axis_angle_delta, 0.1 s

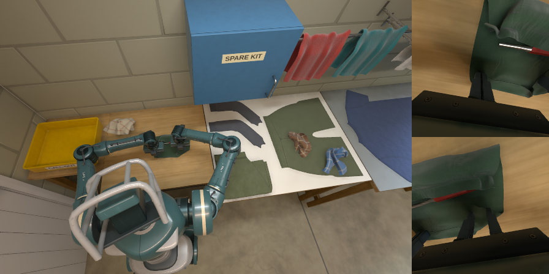R 461 -115 17, 0 1 -100, 1 -100 -1, 27. L 435 36 16, 0 1 -100, 1 -100 -1, 2. Base. Camera -56 -201 1080, 49 -6 -87, -9 -100 2

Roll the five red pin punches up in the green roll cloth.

right position: 0.0 0.0 -0.4; rotation: -0.43 -0.90 0.00 0.1
left position: 0.0 0.0 0.0; rotation: -0.39 -0.84 0.39 0.1; gripper: 0.0
